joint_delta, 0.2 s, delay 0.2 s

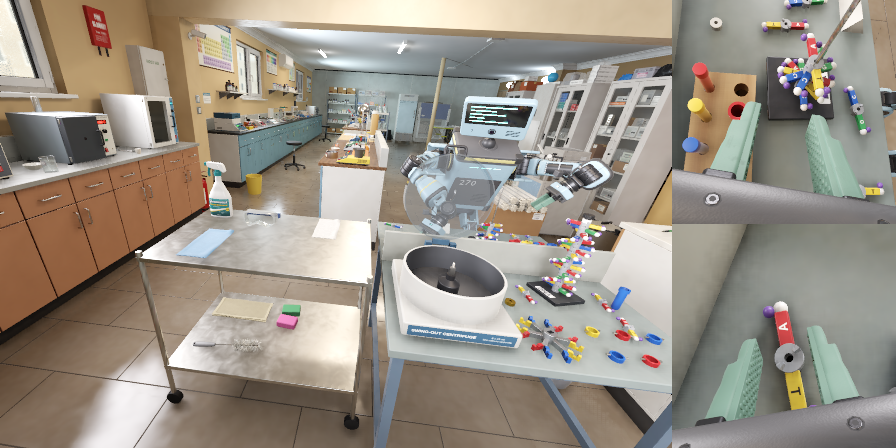R joints 123 37 -120 79 -124 76 117, 653 -401 42, 32 -58 -75, -88 -48 -1, 36. L joints 129 36 -92 80 -48 72 -60, 572 91 251, -13 -66 -74, -98 18 1, 36. Torso joints 348. Base. Camera 1831 -689 618, -91 -7 -40, -11 99 6

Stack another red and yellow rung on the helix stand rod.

R478494499481489483506500
